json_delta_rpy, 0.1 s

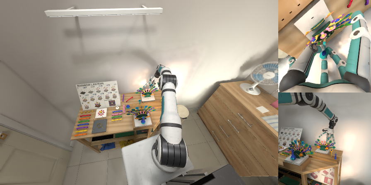R 743 -236 157, 10 29 -95, 98 -17 6, 2, tips 0 -8 146, 97 -32 141, 7 7 147, -6 8 147, -104 -34 137. Base. Camera 19 159 938, 63 -22 -74, -32 -95 0

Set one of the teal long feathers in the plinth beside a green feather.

{"arm": {"grip": 0.00}}
